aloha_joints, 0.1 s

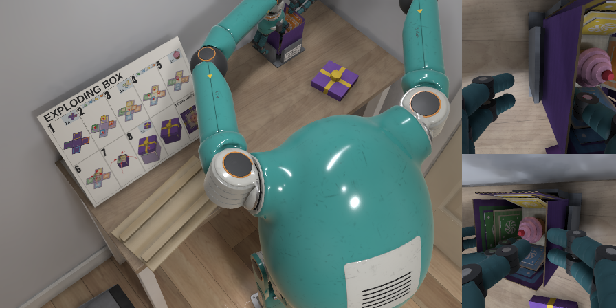R joints 120 59 -98 53 139 -74 81, 666 -201 923, 2 49 -87, 36 -82 -45, 16, tips 0 -17 145, 12 16 147, -12 16 147. L joints 115 19 -70 54 -96 82 -13, 610 -100 866, 13 -14 -98, 28 -94 17, 48, tips 0 33 146, 12 -32 146, -12 -32 147. Torso joints 387. Base. Camera -392 416 2021, 49 -18 -85, -36 -93 0
[2.012, 0.330, -1.226, 0.944, -1.677, 1.434, -0.229, 0.38, 0.000, 0.033, 0.146, 0.012, -0.032, 0.146, -0.012, -0.032, 0.147, 2.094, 1.023, -1.710, 0.926, 2.427, -1.300, 1.416, 0.12, 0.000, -0.017, 0.145, 0.012, 0.016, 0.147, -0.012, 0.016, 0.147, 0.387, 0.000, 0.000, 0.000]

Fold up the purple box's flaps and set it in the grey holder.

[2.015, 0.344, -1.222, 0.965, -1.681, 1.425, -0.221, 0.38, 0.000, 0.033, 0.146, 0.012, -0.032, 0.146, -0.012, -0.032, 0.147, 2.094, 1.023, -1.710, 0.925, 2.427, -1.300, 1.415, 0.13, 0.000, -0.018, 0.145, 0.012, 0.016, 0.146, -0.012, 0.016, 0.147, 0.387, 0.000, 0.000, 0.000]
